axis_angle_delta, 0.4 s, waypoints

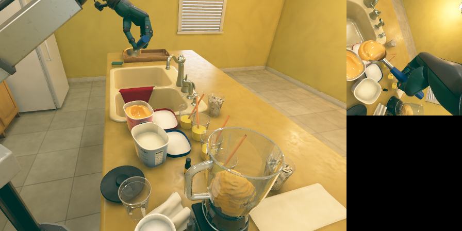R 380 612 1328, 35 -25 -90, 47 88 -7, 17, tips 15 29 122, 20 60 122, 4 60 123, -13 58 120, -28 57 107. Camera 818 62 1480, -40 74 -54, 87 49 3

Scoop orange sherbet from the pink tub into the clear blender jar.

position: 0.0 0.0 4.1; rotation: 0.32 0.95 0.00 0.1; gripper: 0.2; thumb: 0.3 3.6 -1.8; index: 0.0 -1.9 -0.6; middle: 0.0 -0.9 -0.4; ring: 0.1 -0.5 -0.2; little: 0.0 0.0 0.0
